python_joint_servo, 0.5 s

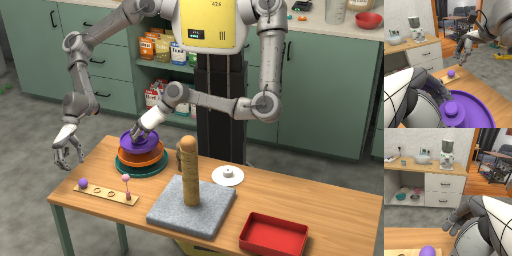R joints 6 62 -36 105 15 -39 96, 592 -420 823, 24 38 -90, 86 -50 2, 44, tips 14 20 134, 25 80 136, 7 81 136, -11 44 71. L joints 44 14 -86 109 6 -63 99, 411 -220 858, -18 -46 -87, -93 38 0, 40, tips 14 -23 134, 26 -79 136, 6 -78 135, -11 -46 60. Torso joints 782. Camera 1925 423 1988, -79 -23 -56, -24 97 -4
right.servo_j([0.110, 1.077, -0.635, 1.831, 0.256, -0.681, 1.669])
right.gripper.move(0.044)
right.move_thumb(0.014, 0.020, 0.134)
right.move_index(0.025, 0.080, 0.136)
right.move_middle(0.007, 0.081, 0.136)
right.move_ring(-0.011, 0.044, 0.071)
left.servo_j([0.762, 0.240, -1.494, 1.909, 0.105, -1.093, 1.723])
left.gripper.move(0.040)
left.move_thumb(0.014, -0.023, 0.134)
left.move_index(0.026, -0.079, 0.136)
left.move_middle(0.006, -0.078, 0.135)
left.move_ring(-0.011, -0.046, 0.060)
torso.move(0.782)

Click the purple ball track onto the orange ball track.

right.move_thumb(0.013, 0.020, 0.134)
left.servo_j([0.755, 0.241, -1.495, 1.904, 0.099, -1.086, 1.723])
left.gripper.move(0.025)
left.move_thumb(0.013, -0.066, 0.117)
left.move_index(0.024, -0.055, 0.129)
left.move_middle(0.006, -0.057, 0.128)
